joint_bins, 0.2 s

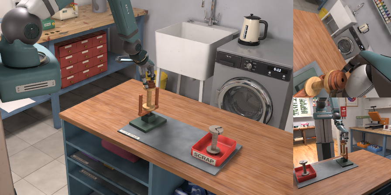R joints -18 55 104 -18 -20, 610 179 219, 12 -18 -98, 83 56 0, 28, tips 15 17 124, 15 77 125, 6 44 63. Torso joints 958. Camera -129 -1059 867, 45 77 -45, 87 -49 3

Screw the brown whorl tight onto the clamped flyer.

130 128 127 132 155 35 128 128 128 128 128 128 128 129 128 128
